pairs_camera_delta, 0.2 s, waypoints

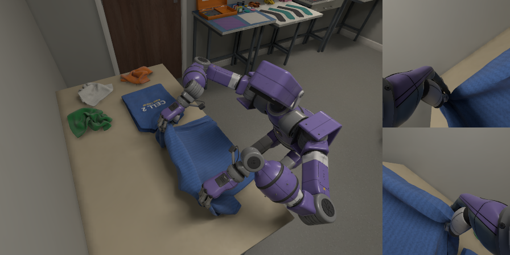R -108 12 1020, -23 76 60, -80 21 -57, 1, tips 10 46 121, 18 60 126, 4 64 127, -13 55 120. L 54 254 787, -24 75 62, 84 -15 51, 0, tips 11 -49 121, 19 -58 125, 3 -57 126, -12 -51 122. Base. Camera 1697, 2 -69 -73

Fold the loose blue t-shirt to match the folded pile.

R: position x=-9 y=+11 z=-8 rotation rx=-0.1 ry=-0.1 rz=+0.1 grip=-1 thumb thumb_x=+9 thumb_y=+27 thumb_z=-15 index index_x=+2 index_y=-25 index_z=-11 middle middle_x=+0 middle_y=-16 middle_z=-7 ring ring_x=+1 ring_y=-1 ring_z=+0 | L: position x=-21 y=+13 z=-9 rotation rx=-0.1 ry=-0.1 rz=+0.1 thumb thumb_x=+9 thumb_y=-26 thumb_z=-16 index index_x=+1 index_y=+22 index_z=-10 middle middle_x=+2 middle_y=+12 middle_z=-6 ring ring_x=+0 ring_y=+0 ring_z=+0 | base forward=+0 left=+0 turn_left=+0.0
